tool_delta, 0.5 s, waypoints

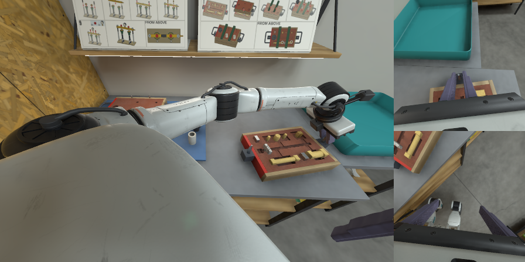R 303 301 -22, 0 100 0, 61 0 -79, 128. L 523 396 350, 61 79 10, 16 0 -99, 20. Base. Head 52 46. Camera 467, 0 71 70, 100 0 0

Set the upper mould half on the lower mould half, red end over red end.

R500500500 L527497423500500500500 B500500500
